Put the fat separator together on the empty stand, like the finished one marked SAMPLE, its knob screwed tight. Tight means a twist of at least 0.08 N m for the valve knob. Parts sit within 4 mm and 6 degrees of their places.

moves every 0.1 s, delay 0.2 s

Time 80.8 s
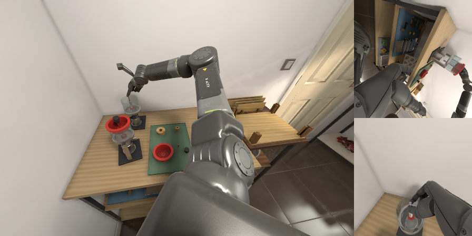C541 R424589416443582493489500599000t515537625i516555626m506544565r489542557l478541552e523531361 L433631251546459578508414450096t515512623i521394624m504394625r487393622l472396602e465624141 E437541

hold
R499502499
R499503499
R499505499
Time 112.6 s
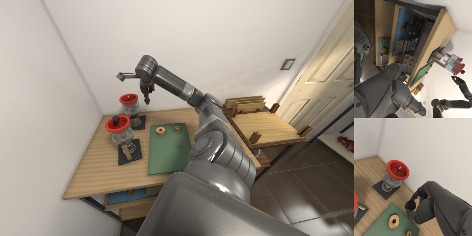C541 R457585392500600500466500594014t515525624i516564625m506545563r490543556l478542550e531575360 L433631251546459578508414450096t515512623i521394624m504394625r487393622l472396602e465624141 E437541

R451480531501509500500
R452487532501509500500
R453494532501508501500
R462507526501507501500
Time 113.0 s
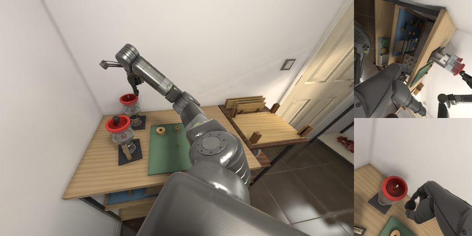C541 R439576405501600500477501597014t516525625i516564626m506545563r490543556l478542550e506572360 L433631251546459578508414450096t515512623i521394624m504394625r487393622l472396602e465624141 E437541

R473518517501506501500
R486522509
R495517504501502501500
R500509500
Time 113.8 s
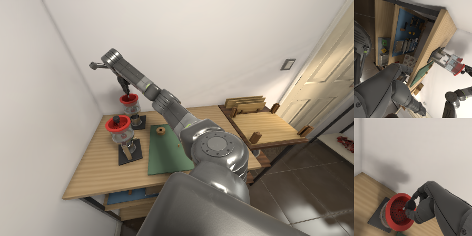C541 R423583417500600500489500599014t516525625i516564626m506545563r490543556l478542550e488568356 L433631251546459578508414450096t515512623i521394624m504394625r487393622l472396602e465624141 E437541

hold
hold
R501498498
hold
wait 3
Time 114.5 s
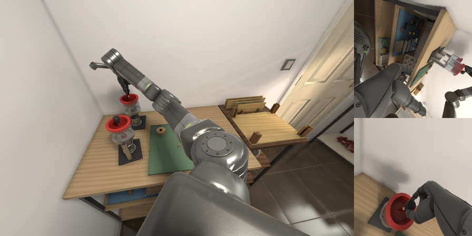C541 R423583417500600500489500599014t516525625i516564626m506545563r490543556l478542550e488568356 L433631251546459578508414450096t515512623i521394624m504394625r487393622l472396602e466624141 E437541

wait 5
R500501498
R500503497
R500505497
R500505498501500499500
R500504499
R500504499
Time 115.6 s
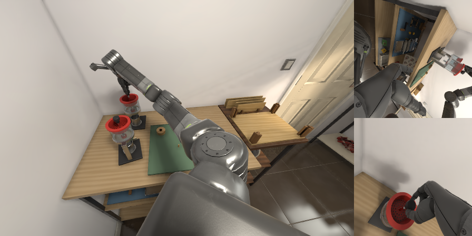C541 R423584416500600500489500599014t516525625i516564626m506545563r490543556l478542550e488569356 L433631251546459578508414450096t515512623i521394624m504394625r487393622l472396602e466624141 E437541

R500505499
R500498499
hold
hold
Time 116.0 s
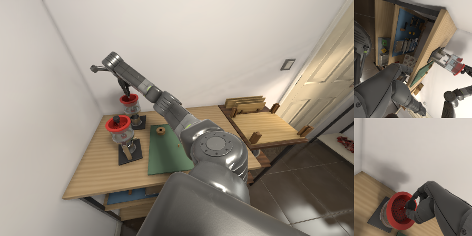C541 R423585416501600501489499599014t516525624i516564625m506545563r490543556l478542550e489570356 L433631251546458578508414450096t515512623i521394624m504394625r487393622l472396602e465624141 E437541

hold
hold
hold
hold
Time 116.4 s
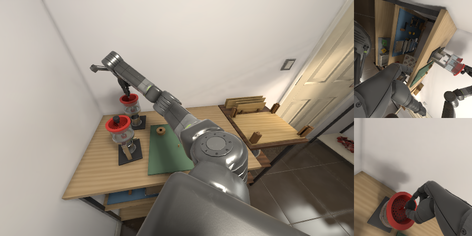C541 R423585416501600501489499599014t516525625i516564626m506545563r490543556l478542550e489570356 L433631251546459578508414450096t515512623i521394624m504394625r487393622l472396602e466624141 E437541

R500500499
hold
R500501499
hold
hold
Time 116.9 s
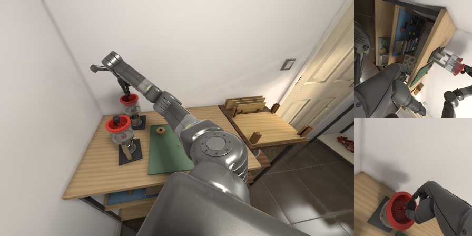C541 R423585416501600501489499599014t516525625i516564626m506545563r490543556l478542550e489570356 L433631251546459578508414450096t515512623i521394624m504394625r487393622l472396602e465624141 E437541

R500499499
R500498500
hold
R500498499
R500497497
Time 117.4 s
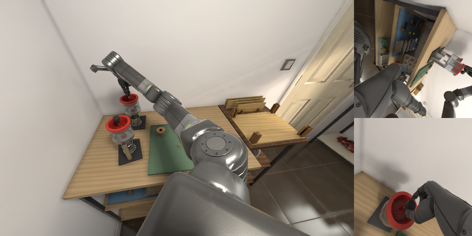C541 R423585416501600501489499599014t516525625i516564626m506545563r490543556l478542550e489570356 L433631251546459578508414450096t515512623i521394624m504394625r487393622l472396602e465624141 E437541

R500498497
hold
R500500499t501513497i501489497
R500500499
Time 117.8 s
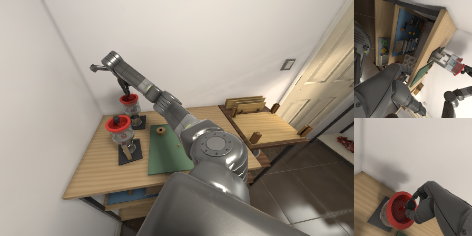C541 R423585416501600501489499599014t516525625i516564626m506545563r490543556l478542550e489570356 L433631251546459578508414450096t515512623i521394624m504394625r487393622l472396602e465624141 E437541

R500501499
hold
R500501499
hold
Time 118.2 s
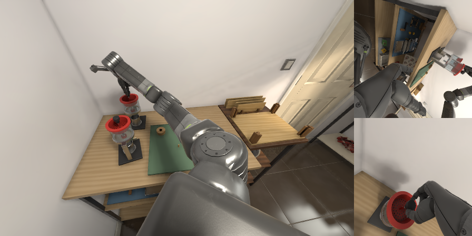C541 R423585416501600501489499599014t516525624i515564626m506545563r490543556l478542550e489570356 L433631251546459578508414450096t515512623i521394624m504394625r487393622l472396602e465624141 E437541

R499500500
R498499500
R498499499
hold
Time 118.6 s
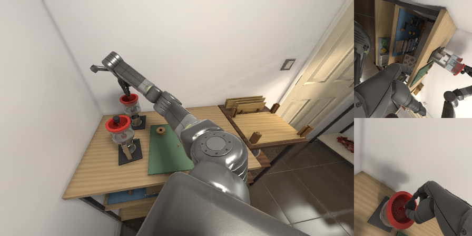C541 R423585416501600501489499599014t515525624i515564626m506545563r490543556l478542550e489570356 L433631251546459578508414450096t515512623i521394624m504394625r487393622l472396602e465624141 E437541

R500500499
R500501499
hold
R500500500
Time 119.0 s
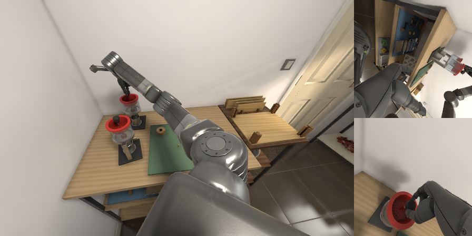C541 R423585416501600501489499599014t515525624i515564626m506545563r490543556l478542550e488570356 L433631251546459578508414450096t515512623i521394624m504394625r487393622l472396602e465624141 E437541

R500499502
R499499502
R499498501
R500498500
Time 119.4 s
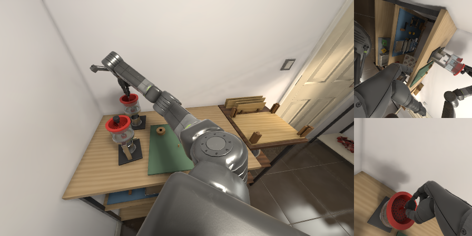C541 R423585416501600501489499599014t515525624i515564626m506545563r490543556l478542550e488570356 L433631251546458578508414450096t515512623i521394624m504394625r487393622l472396602e465624141 E437541

R502498499
R503497499
Rt500512497
hold
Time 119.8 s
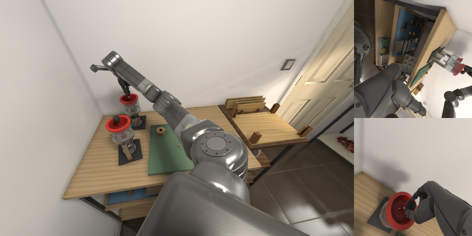C541 R423585416501600501489499599014t515525624i515564626m506545563r490543556l478542550e488569356 L433631251546459578508414450096t515512623i521394624m504394625r487393622l472396602e466624141 E437541

R500499498
hold
R500500499
R500500499
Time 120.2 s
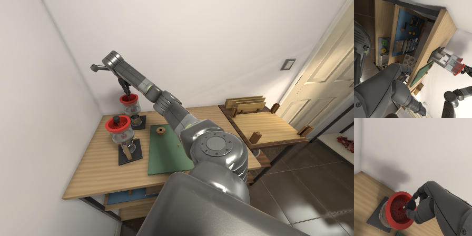C541 R424585416501600501489499599014t515525624i515564626m506545563r490543556l478542550e489570356 L433631251546459578508414450096t515512623i521394624m504394625r487393622l472396602e465624141 E437541

R500501499
hold
R500501499
R499501499
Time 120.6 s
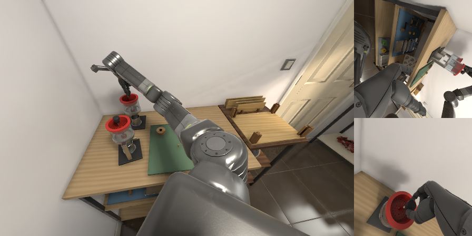C541 R424585416501600501489499599014t515525624i515564626m506545563r490543556l478542550e489570356 L433631251546459578508414450096t515512623i521394624m504394625r487393622l472396602e465624141 E437541

hold
R499500498
R499499497
R500499497
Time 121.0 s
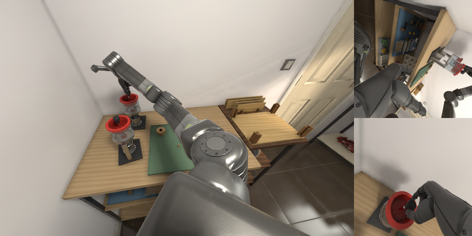C541 R424585417501600501489499599014t514525624i515564626m506545563r490543556l478542550e489570356 L433631251546458578508414450096t515512623i521394624m504394625r487393622l472396602e465624141 E437541

R500498499
R500497498
R499498498
R499499498
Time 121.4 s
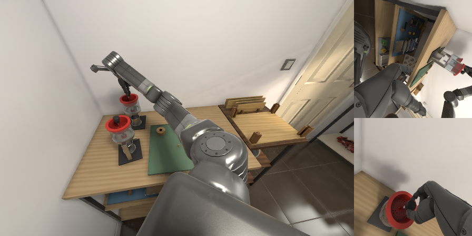C541 R424585416501600501489499599014t514525624i515564626m506545563r490543556l478542550e489570356 L433631251546459578508414450096t515512623i521394624m504394625r487393622l472396602e465624141 E437541

hold
R500500499
R500501499
hold
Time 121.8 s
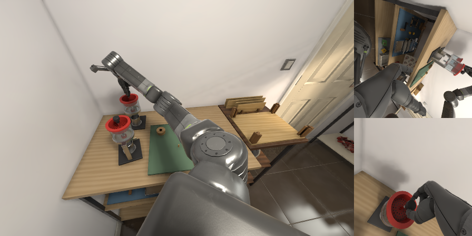C541 R423585416501600501489499599014t514525624i515564626m506545563r490543556l478542550e489570356 L433631251546459578508414450096t515512623i521394624m504394625r487393622l472396602e466624141 E437541

R500501499
hold
R499499499
hold
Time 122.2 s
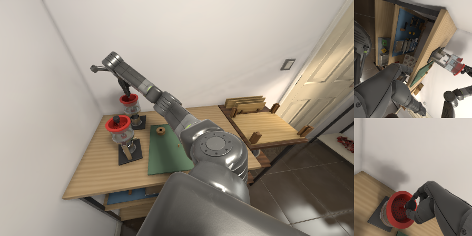C541 R423585416501600501489499599014t514525624i515564626m506545563r490543556l478542550e489570356 L433631251546458578508414450096t515512623i521394624m504394625r487393622l472396602e465624141 E437541

hold
R500500499
hold
R500501499
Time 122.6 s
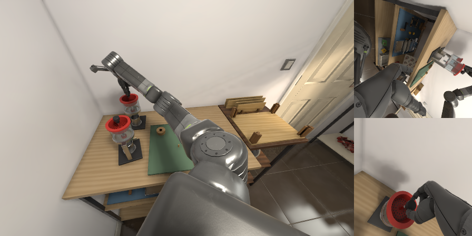C541 R423585416501600501489499599014t514525624i515564626m506545563r490543556l478542550e489570356 L433631251546459578508414450096t515512623i521394624m504394625r487393622l472396602e465624141 E437541

hold
R498499499
R498499500
R499500500
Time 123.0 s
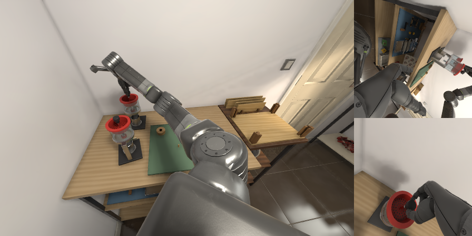C541 R423585416501600501489499599014t514525624i515564626m506545563r490543556l478542550e489570356 L433631251546458578508414450096t515512623i521394624m504394625r487393622l472396602e465624141 E437541

hold
hold
R500501499
R499500499
R498499500
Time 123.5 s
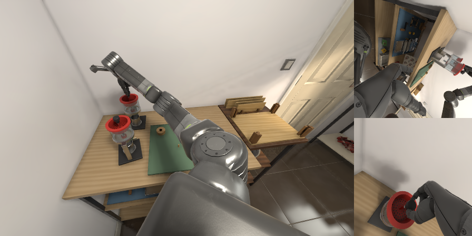C541 R423585416501600501489499599014t514525624i515564626m506545563r490543556l478542550e488570356 L433631251546458578508414450096t515512623i521394624m504394625r487393622l472396602e465624141 E437541

R497499501
R498498500
R499497501
hold
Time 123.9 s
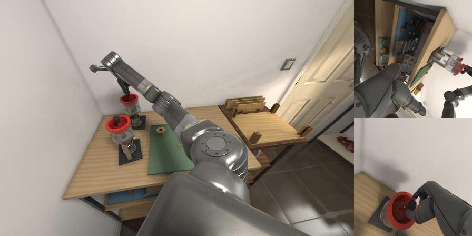C541 R423585416501600501489499599014t514525624i515564626m506545563r490543556l478542550e488570356 L433631251546459578508414450096t515512623i521394624m504394625r487393622l472396602e465624141 E437541

R501497500t502513497
R501497499
R501498500
hold
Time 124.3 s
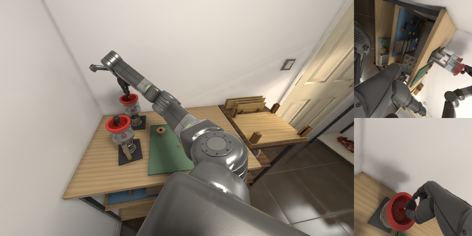C541 R423585416501600501489499599014t515525624i515564626m506545563r490543556l478542550e488569356 L433631251546459578508414450096t515512623i521394624m504394625r487393622l472396602e466624141 E437541

R500500499
R500500499
R500501499
hold
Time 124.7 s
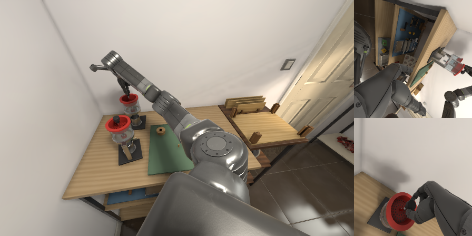C541 R423585417501600501489499599014t515525624i515564626m506545563r490543556l478542550e488569356 L433631251546459578508414450096t515512623i521394624m504394625r487393622l472396602e466624141 E437541

R500500499
R500500499
R500501498
hold
R500501499
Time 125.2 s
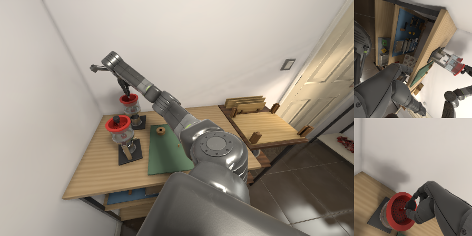C541 R423585417501600501489499599014t515525624i515564626m506545563r490543556l478542550e488570356 L433631251546459578508414450096t515512623i521394624m504394625r487393622l472396602e465624141 E437541

R501499500
R501499501
hold
R501498500
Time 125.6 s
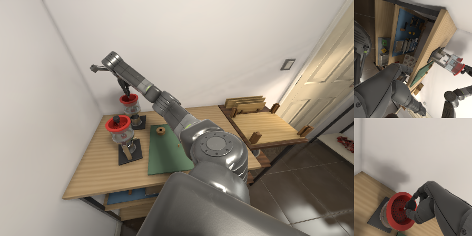C541 R423585417501600501489499599014t515526624i515564626m506545563r490543556l478542550e488570356 L433631251546458578508414450096t515512623i521394624m504394625r487393622l472396602e465624141 E437541

R501497499
R501497498
R502497498
hold
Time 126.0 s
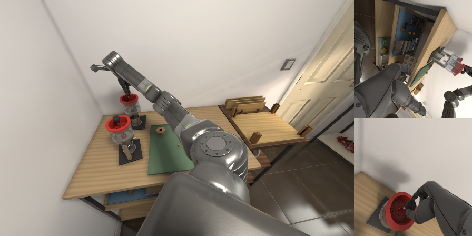C541 R423585417501600501489499599014t515526624i515564626m506545563r490543556l478542550e488570356 L433631251546459578508414450096t515512623i521394624m504394625r487393622l472396602e466624141 E437541

hold
hold
R500500499
hold
R500501499
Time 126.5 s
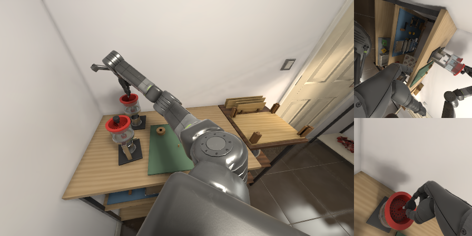C541 R424585417501600501489499599014t515526624i515564626m506545563r490543556l478542550e489570356 L433631251546459578508414450096t515512623i521394624m504394625r487393622l472396602e465624141 E437541

hold
R499501498
hold
R499501499
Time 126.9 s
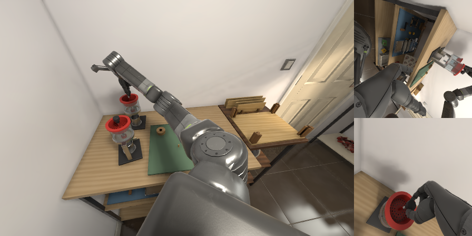C541 R424585417501600501489499599014t515526624i515564626m506545563r490543556l478542550e489570356 L433631251546459578508414450096t515512623i521394624m504394625r487393622l472396602e465624141 E437541

R500501499
R499500499
R500499498
R500499498
R501498498
R500498498
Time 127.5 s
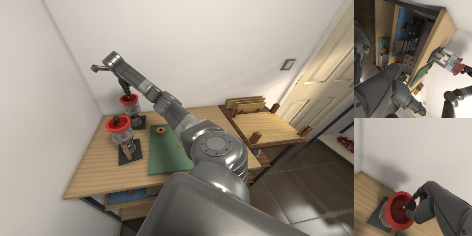C541 R424585417501600501489499599014t515526624i515564626m506545563r490543556l478542550e489570356 L433631251546459578508414450096t515512623i521394624m504394625r487393622l472396602e465624141 E437541

R500498498
R500499498
R500500499
hold
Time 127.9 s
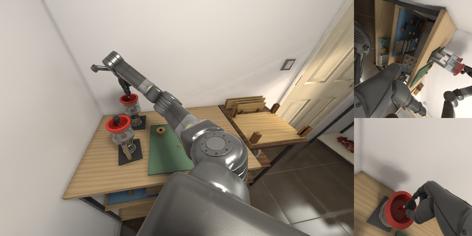C541 R424585416501600501489499599014t515526624i515564626m506545563r490543556l478542550e489570356 L433631251546459578508414450096t515512623i521394624m504394625r487393622l472396602e465624141 E437541

R500501499
hold
hold
R500500500
